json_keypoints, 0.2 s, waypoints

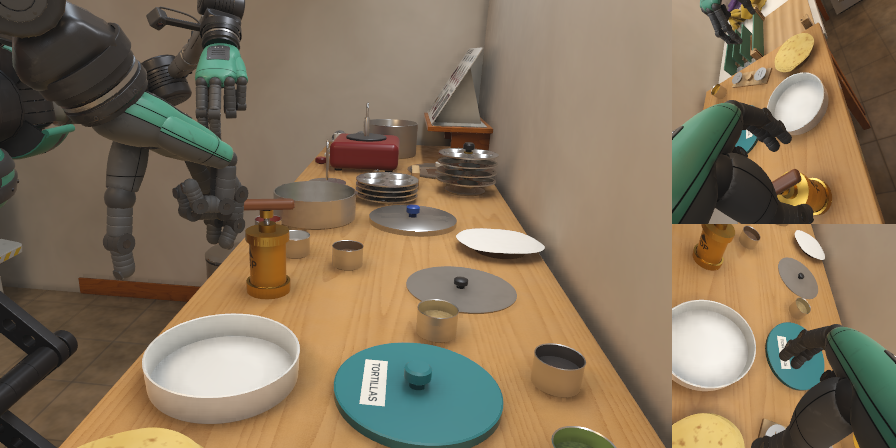R 528 -248 224, -1 -1 -100, 52 86 -1, 80, tips 15 -1 124, 24 95 125, 6 95 125, -10 40 66, -21 39 59. L 419 155 258, 0 0 -100, -26 96 0, 62, tips 15 -8 125, 24 -85 126, 6 -85 126, -10 -40 66, -21 -39 59. Base. Camera 712 -647 384, -11 94 -31, 99 12 2
{"right": {"points": [528.8, -247.3, 344.2, 502.2, -290.9, 224.6, 554.1, -205.2, 223.8], "thumb": [15.0, -0.6, 124.4], "index": [23.7, 94.6, 125.3], "middle": [6.4, 94.6, 125.2], "ring": [-10.1, 40.2, 66.0], "little": [-21.1, 39.3, 59.4]}, "left": {"points": [419.0, 154.8, 378.5, 407.8, 194.8, 258.6, 429.4, 115.4, 258.3], "thumb": [15.1, -7.7, 124.7], "index": [23.5, -84.9, 125.7], "middle": [6.4, -85.2, 125.6], "ring": [-9.7, -40.4, 65.9], "little": [-21.5, -38.5, 59.3]}, "base": [0.0, 0.0, 0.000]}

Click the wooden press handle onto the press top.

{"done": true}
